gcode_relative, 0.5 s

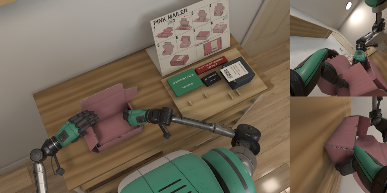R 503 -93 820, 73 -5 -69, 2 100 -5, 6, tips 12 36 123, 21 56 124, 5 56 124, -13 56 121, -27 58 109. L 480 104 949, 23 -80 -56, -1 57 -82, 96, tips 15 11 123, 21 -106 124, 4 -106 125, -12 -107 121, -28 -104 102. Base. Camera 38 92 2004, 39 -21 -90, -46 -89 1

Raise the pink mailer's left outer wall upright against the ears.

T1 G91 G1 X0.0 Y0.0 Z0.0 A0.0 B0.0 C0.0 S0.0
T2 G91 G1 X0.9 Y-44.9 Z-30.2 A4.9 B0.3 C-0.2 S96.0
T2 M100 (thumb) 0.5 -1.3 -0.1
